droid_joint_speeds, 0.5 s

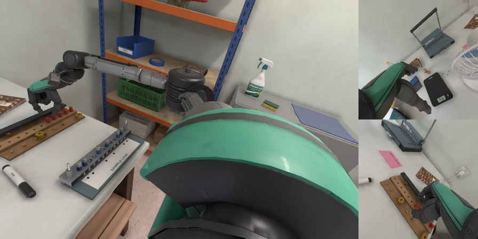R joints 92 69 -82 74 101 -50 -22, 634 -425 845, 3 3 -100, 93 37 4, 14, tips 15 27 124, 16 68 125, 7 43 74, -10 40 66, -21 39 60. L joints 103 53 -45 106 73 -108 41, 516 242 1132, 0 0 -100, -100 0 0, 96, tips 15 12 123, 21 -106 124, 4 -106 125, -13 -107 122, -28 -104 102. Torso joints 166. Base. Head -72 30. Camera 128 -86 1226, 15 -82 -55, -93 -31 21

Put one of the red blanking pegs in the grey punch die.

[-0.12, -0.28, 0.06, -0.47, 0.10, 0.05, -0.25, 0.85, 0.000, 0.000, 0.000, 0.000, 0.000, 0.000, 0.000, 0.000, 0.000, 0.000, 0.000, 0.000, 0.000, 0.000, 0.000, 0.00, 0.00, 0.00, 0.00, 0.00, 0.00, 0.00, 0.00, 0.000, 0.000, 0.000, 0.000, 0.000, 0.000, 0.000, 0.000, 0.000, 0.000, 0.000, 0.000, 0.000, 0.000, 0.000, 0.001, 0.000, 0.000, 0.000, 0.00, 0.00]
